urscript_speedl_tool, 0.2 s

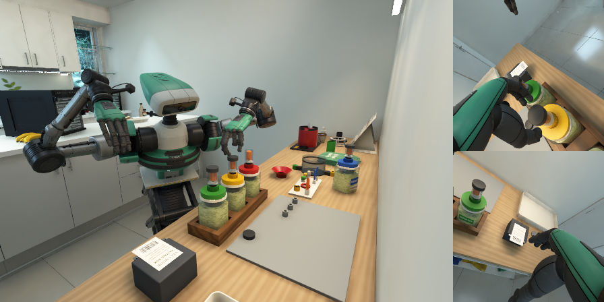R -335 172 698, 0 100 -1, 68 0 -73, 96, tips 15 -12 123, 21 106 124, 4 106 125, -13 107 122, -28 104 102. L 23 229 823, 0 100 -1, 71 1 70, 49, tips 15 -15 124, 24 -78 125, 6 -79 125, -10 -40 65, -21 -38 59. Base. Camera 491, 0 27 96, 100 1 0

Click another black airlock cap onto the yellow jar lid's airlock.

speedl(in_tool([0.000, 0.000, 0.000, 0.00, 0.00, 0.00]), a=5) # right
rq_move(0) # right
set_thumb([0.000, 0.000, 0.000]) # right
set_index([0.000, 0.000, 0.000]) # right
set_middle([0.000, 0.000, 0.000]) # right
set_ring([0.000, 0.000, 0.000]) # right
set_little([0.000, 0.000, 0.000]) # right
speedl(in_tool([0.003, 0.081, 0.001, 0.00, 0.00, 0.00]), a=5) # left
rq_move(124) # left
set_thumb([0.000, 0.000, 0.000]) # left
set_index([0.000, 0.000, 0.000]) # left
set_middle([0.000, 0.000, 0.000]) # left
set_ring([0.000, 0.000, 0.000]) # left
set_little([-0.003, -0.005, 0.003]) # left
set_base([0.000, 0.000, 0.00])
